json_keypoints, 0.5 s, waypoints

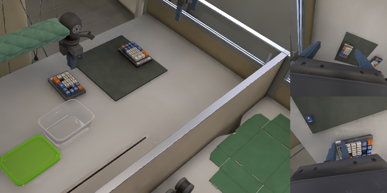R 553 -137 63, 0 0 -100, 98 -20 0, 16. L 820 258 286, 0 0 -100, 0 -100 0, 110. Camera 1389 -928 1088, -35 61 -72, 78 61 13
{"right": {"points": [552.8, -137.4, 183.0, 535.3, -133.7, 63.0, 570.2, -141.0, 63.0]}, "left": {"points": [820.6, 258.2, 405.9, 820.4, 193.2, 285.9, 820.4, 323.2, 286.0]}}

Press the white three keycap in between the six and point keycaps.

{"right": {"points": [570.1, -207.9, 179.1, 553.7, -204.6, 59.2, 586.2, -211.1, 59.1]}, "left": {"points": [820.5, 257.2, 406.2, 820.3, 192.4, 286.1, 820.3, 322.4, 286.3]}}
